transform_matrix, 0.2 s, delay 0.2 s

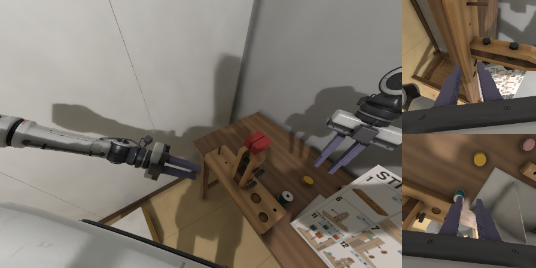R 464 -301 176, -24 10 -97, -43 -90 2, 26. L 371 103 102, 19 -88 -44, 35 -35 87, 33. Base. Head 15 47. Camera 147 21 562, 66 18 -73, 26 -97 0
right matrix: 0.870 -0.430 -0.239 0.464 -0.419 -0.903 0.098 -0.301 -0.258 0.015 -0.966 0.176; gripper: 0.026
left matrix: 0.916 0.354 0.190 0.371 0.320 -0.355 -0.879 0.103 -0.244 0.865 -0.438 0.102; gripper: 0.033
base: 0.000 0.000 0.000
head: 0.263 0.820

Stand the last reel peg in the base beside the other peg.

right matrix: 0.908 -0.327 -0.261 0.426 -0.319 -0.945 0.071 -0.414 -0.270 0.019 -0.963 0.178; gripper: 0.027
left matrix: 0.916 0.354 0.191 0.372 0.320 -0.355 -0.878 0.103 -0.243 0.865 -0.439 0.102
head: 0.262 0.820
